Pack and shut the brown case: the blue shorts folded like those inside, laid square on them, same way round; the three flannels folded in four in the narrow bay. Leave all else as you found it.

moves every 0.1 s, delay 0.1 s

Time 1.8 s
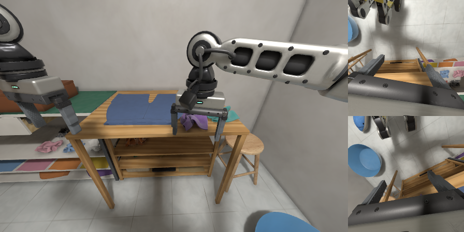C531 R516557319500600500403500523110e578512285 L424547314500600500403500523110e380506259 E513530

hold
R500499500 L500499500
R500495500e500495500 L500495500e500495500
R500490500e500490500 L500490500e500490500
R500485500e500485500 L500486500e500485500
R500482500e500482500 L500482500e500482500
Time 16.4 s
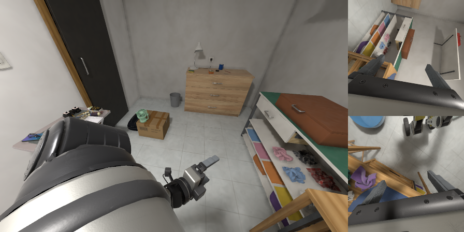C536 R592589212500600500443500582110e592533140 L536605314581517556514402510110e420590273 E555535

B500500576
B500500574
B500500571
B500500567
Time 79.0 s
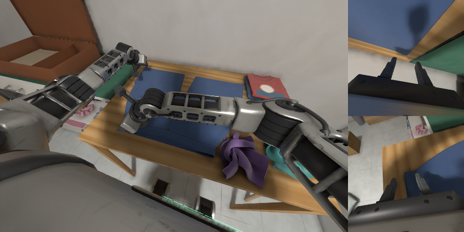C553 R451597316434573519528500596050e556553287 L451597429509567573401500512050e426560319 E520552

L500501502
hold
hold
hold
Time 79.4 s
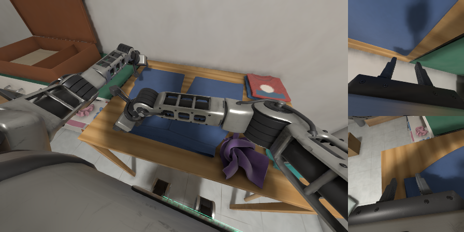C553 R445598318434572519528500596050e551554287 L451598430509567574401500511050e428560320 E520552

hold
R502510499 L503510504
R504518498e504505498 L505518507
R504513500 L504513505
hold
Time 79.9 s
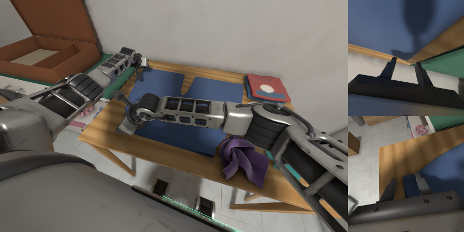C553 R447603318434572519528500596050e551555286 L452603432509567574401500512050e432560321 E520552

hold
hold
L500501500
L500502500
L500504500
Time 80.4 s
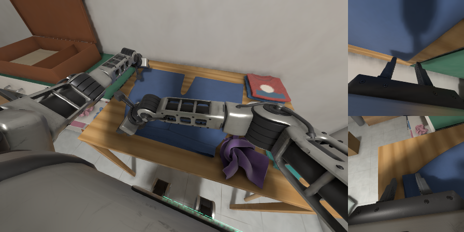C553 R447603318434572519528500596050e552555286 L452603432509567574401500511050e433560321 E520552

L500505500
L500504500
L500504500
L500504500
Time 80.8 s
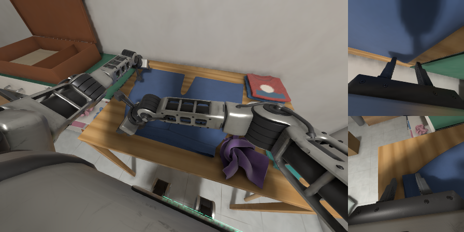C553 R447603318434572519528500596050e552555286 L452605432509567574401500511050e434560321 E520552

L500504500
L500504500
L500506500
R500501500 L500508500
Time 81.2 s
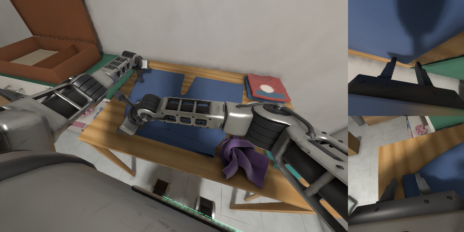C553 R447603318434572519528500596050e552555286 L452606433509566574401500511050e435560321 E520552

L500501500
R500500501
hold
hold
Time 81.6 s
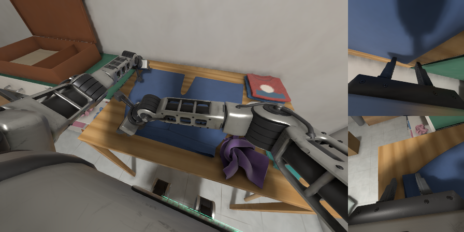C553 R447603318434572519528500596050e552555286 L452606433509566574401501512050e435560321 E520552

hold
hold
R500501500
R500503500
R500505500
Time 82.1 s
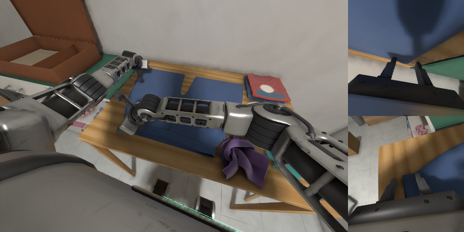C553 R447603318434572519528500596050e552555286 L452606433509567574401500511050e435560321 E520552

R500505500
R500504500
R500504500
R500504500
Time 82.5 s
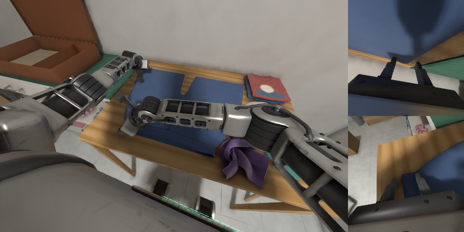C553 R447605318434572519528500596050e552556286 L452606433509567574401500511050e435560321 E520552

R499504500
R500505500
R500500500 L500500500
hold
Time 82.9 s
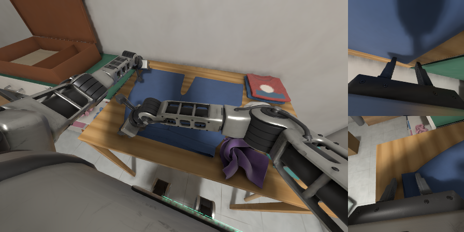C553 R447606318433572520528499596050e551557286 L452606433509567574401500511050e435560322 E520552

hold
hold
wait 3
L500502500500500499500
L500502500499499498500
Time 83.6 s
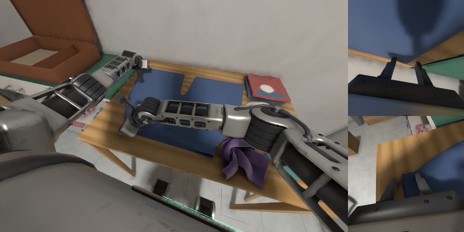C553 R447606318434572520528500596050e551557286 L452606432509567574401500511050e435560321 E520552

L500502500
L500503500
L500503500
L500503500500500500500
hold
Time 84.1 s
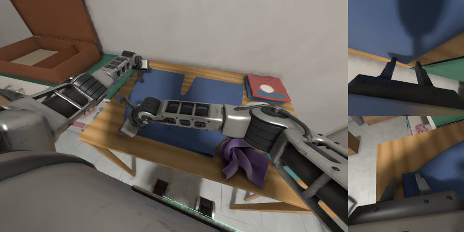C553 R447606318434572520528500596050e551557286 L452606433510567574401502511050e435560322 E520552

hold
L500503500499500500490
hold
hold
L499504500500500501500
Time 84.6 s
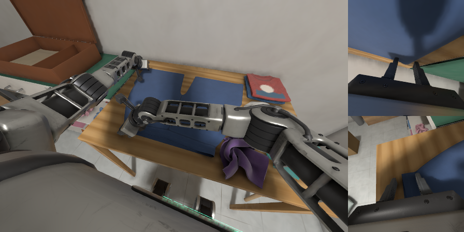C553 R447606318434572520528500596050e551557286 L453606433510567574401503511040e435560322 E520552

L499504500500500501490
hold
hold
hold
L498505500499500501490
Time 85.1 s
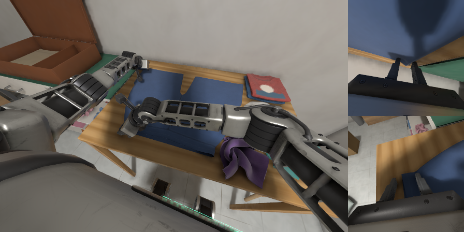C553 R447606318434572520528500596050e551557286 L453606433510566574401503511030e435560322 E520552

hold
L498505499499500501497
hold
L498505500499499500491
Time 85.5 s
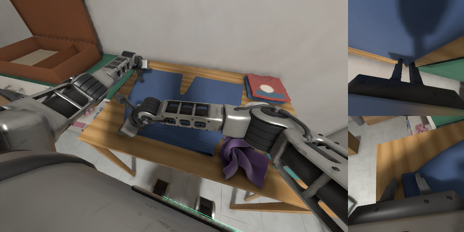C553 R447606318434572520528500596050e551557286 L453606433510566574401503511018e435560322 E520552

hold
hold
hold
L499506499499500501495
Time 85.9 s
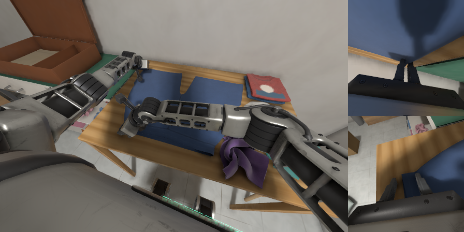C553 R447606318434572520528500596050e551557286 L453606433510566574401503511010e435560322 E520552

L499505499499500501495
hold
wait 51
R500501501501500500500
R500502500502500499500
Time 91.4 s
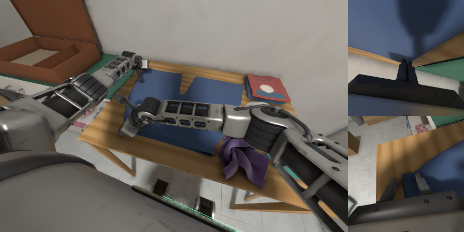C553 R447606318434572520528500596050e551557286 L453606433510566574401503511003e435560322 E520552

R500502500502500499500
hold
hold
R500501500500500500500
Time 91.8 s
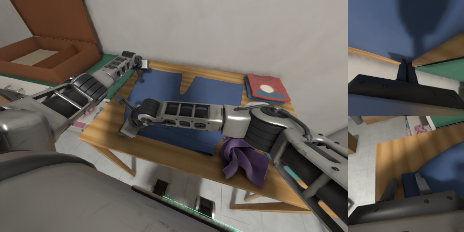C553 R447606318434572522528497596050e551556286 L453606433510566574401503511003e435560322 E520552

hold
hold
R500501501500500500460
R500501500500500500460
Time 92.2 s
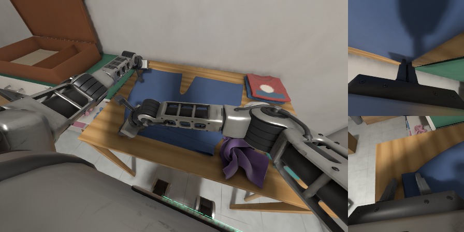C553 R447606318434572522528496596050e551557286 L453606433510566574401503511003e435560322 E520552

R500501500499500500461
hold
hold
hold
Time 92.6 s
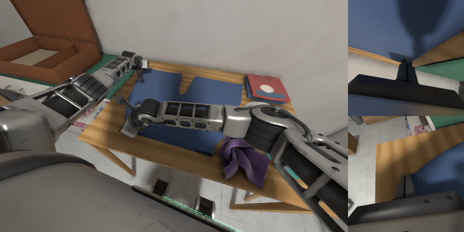C553 R447606318434572522528497596002e551557286 L453606433510566574401503511003e435560322 E520552

R500502500
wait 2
R503495500503494496500 L503492498501505504500
R505487499506489493500 L507479496502509506500
R504483498505491495500 L509473497503508505500
R504485498503494497500 L509476497502505503500
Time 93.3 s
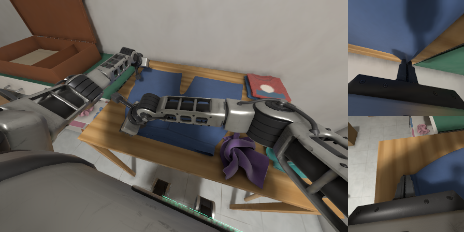C553 R448603318436574520520491598002e552553287 L454602432512566574402498518003e432560320 E520552

R505487499502495498500 L508478498501504502500
R506487499502496498500 L508477498501504502500
R507486498502496497500 L512476496501504503500
R509486498502495497500 L515476496501504503500
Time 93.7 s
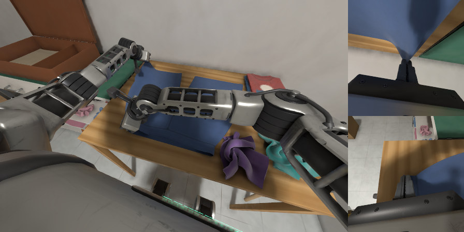C553 R451596317438576518511486598002e554548288 L459590430515565575404493525003e429559320 E520552

R509485497502494497500 L515475496502505502500
R509485497503495497500 L516475495502505502500
R509485497503495497500 L516475495501504503500
R510486498502495497500 L516475495501504503500
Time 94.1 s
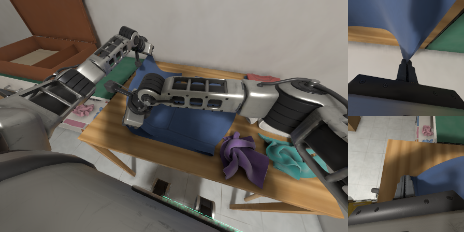C553 R455590316440579516502482598002e557543289 L466579428517563575406488532003e428556321 E520552

R510486498502495497500 L516475495502504503500
R510486497502495497500 L516476495502504503500
R512487496503495497500 L520478494501505502500
R514489496503495497500 L524480493501505502500
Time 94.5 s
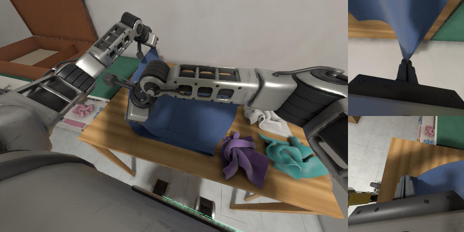C553 R459583315443581514494478597002e560538290 L473568426519562576409483537003e429553323 E520552

R515489496502494497500 L526481492501505503500
R515489496502494497500 L526481492502505503500
R516489496503495497500 L525481493502504503500e509490505
R516489495503495497500 L526482493501504503500
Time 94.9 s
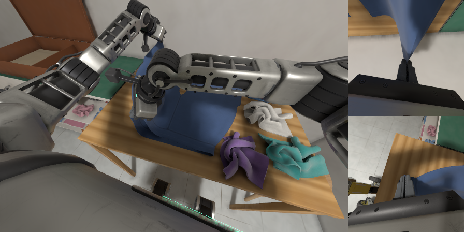C553 R466578313445583513485475596002e566534289 L484560422522562575413478543003e433550324 E520552

R515489496502494497500 L525481492501505503500
R515490496502494497500 L525482492502505503500
R517492495503495497500 L528486491502505503500
R519494495503495497500 L531491490501505503500
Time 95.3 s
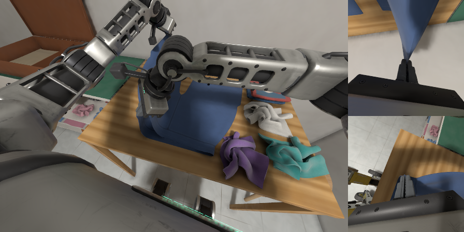C553 R473574311448585512476472593002e571530288 L496551419524561575417473549003e438546326 E520552

R519495495502494497500 L531492490501505503500
R519495495502494497500 L531492491502505503500
R519495495503494497500 L532492491502505502500
R520496495503494496500 L532492490502505502500
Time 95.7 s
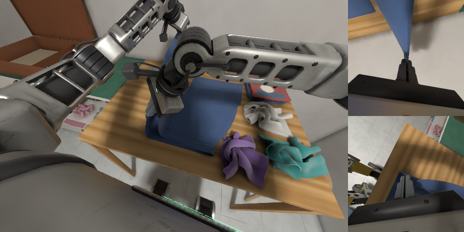C553 R482571309451586511467469589002e578528286 L510548414528561575422468554003e445544328 E520552

R520496495503494496500 L531492490502505503500
R517496495503495497500 L529493491501504503500
R510497497 L518495494501503502500
R503499499500499499500
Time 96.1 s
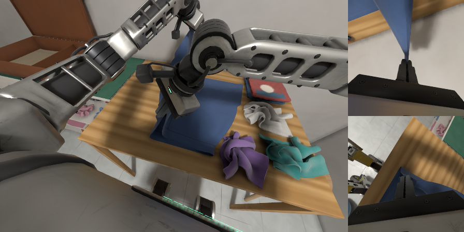C553 R489570307454588512459467585002e584526284 L522545410530560574427465558003e454541328 E520552

L500500500
hold
hold
R500500500
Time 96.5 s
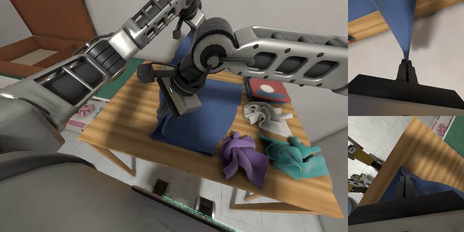C553 R490569307455588511458468585002e585526283 L523545410530560574428464559003e455541328 E520552

hold
hold
hold
hold
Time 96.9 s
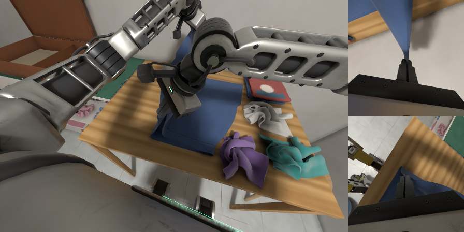C553 R490569307454588511458467585002e585526283 L523545410531560574428464559003e455541328 E520552

hold
hold
hold
hold
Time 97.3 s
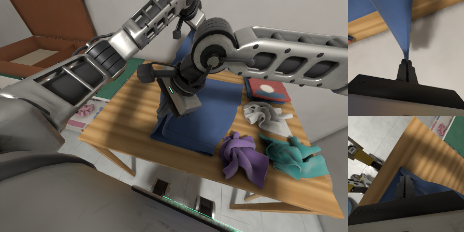C553 R490569307454588511458467585002e585526283 L523545410531560574428464559003e455541328 E520552

hold
hold
hold
hold
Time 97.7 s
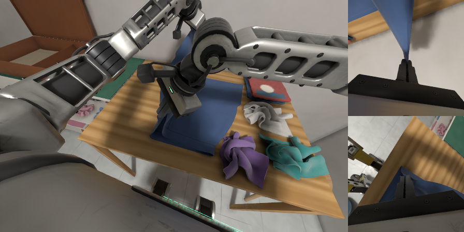C553 R490569307454588511458467585002e585526283 L523545410531560574428464559003e455541328 E520552

hold
hold
hold
hold
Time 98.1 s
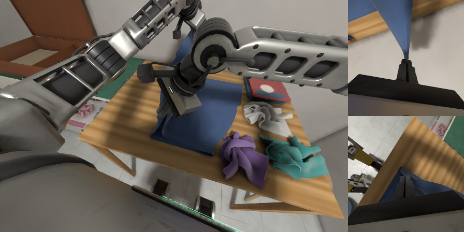C553 R490569307454588511458467585002e585526283 L523545410531560574428464559003e455541328 E520552

hold
R499500500 L498499500500499500500 B500500499
L497499501 B500500496
R498500500500499500500 L496500501 B500500494
R498500500 L494500501500499500500 B500500491
R496500499500499500500 L491500501 B500500488
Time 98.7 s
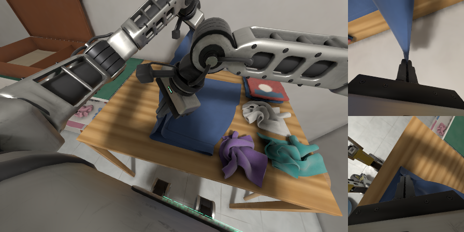C553 R489569307454588511457468584002e584526284 L522545410530560574427464558003e454541328 E520552

R495500499500498500500 L489500501500498500500 B500500486
R494500499500497500500 L486500502500498500500 B500500485
R493500499500497500500 L483500502500497500500 B500500483
R491499499500497500500 L480500502500497500500e485500500 B500500481
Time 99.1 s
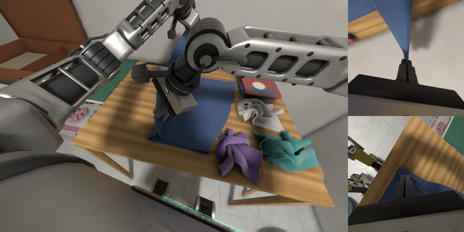C553 R487569306454588509455468583002e582526285 L516544411528560575426464556003e450542328 E520552

R490499499500497501500 L479500502500497500500e482500499 B500500479
R490500498500496500500 L476500502500496500500 B500500478
R489500498501496500500 L475500501500496500500 B500500478
R488500498501496500500 L473499501500496500500 B500500478
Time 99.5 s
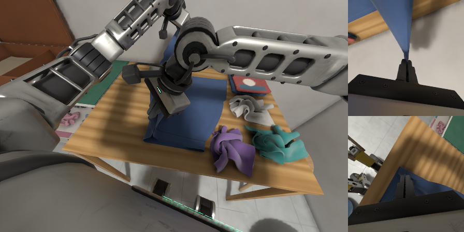C553 R482569306453588507450467580002e578526287 L506545412523560577422464552003e443542327 E520552

R488500497500496500500 L471500501500496500500 B500500477
R488500497500495500500 L472501500500496500500 B500500478
R488500497500495500500 L472500500500496500500 B500500479
R488500497500496500500 L471499499500495500500 B500500480
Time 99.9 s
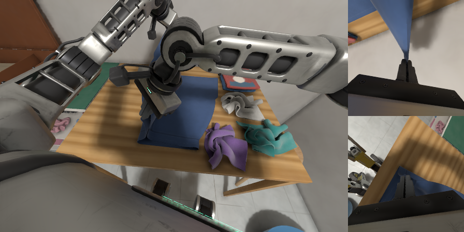C553 R477569305453588504445467577002e573526288 L494545412519560578419464547003e435544326 E520552

R488500497500496500500 L473500499500495500500 B500500481
R489500496500496500500 L475500499500496500500 B500500482
R490500497500496500500 L476500498500497500500 B500500484
R491500497500496500500 L478500498500497501500 B500500487
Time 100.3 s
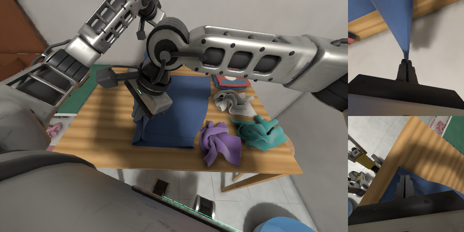C553 R472569303453588501441467573002e568527289 L482544411513560579416464541003e428545324 E520552

R492500497500497500500 L480500498500497501500 B500500489
R493500497500498500500 L482500498500497500500 B500500491
R494500498500498500500 L486500498 B500500494
R495500498500498500500 L488500499500498500500
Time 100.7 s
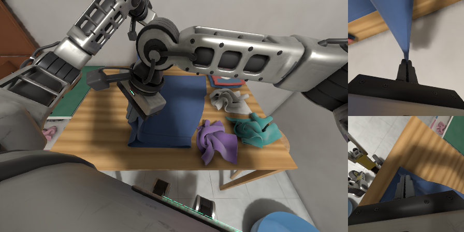C553 R468569302453588499437467571002e565527290 L473544410510560580415464538003e422546322 E520552

R496500498500498500500 L491500499
R497500499 L493500499500499500500
hold
L499500500
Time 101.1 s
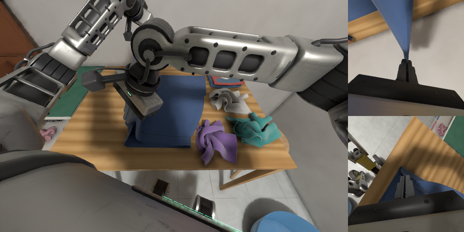C553 R467569301453588498436467569002e564527290 L469545410508560580414464536003e420546321 E520552

R500500500
hold
hold
hold
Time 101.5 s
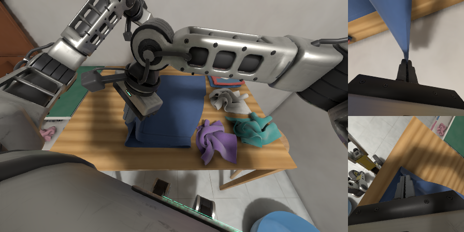C553 R467569301453588498436467570002e563527290 L469545410508560580414464536003e420546321 E520552

hold
hold
R507502500501498499500 L511503500500502501500
R513504500502496499500 L521506500501503502500
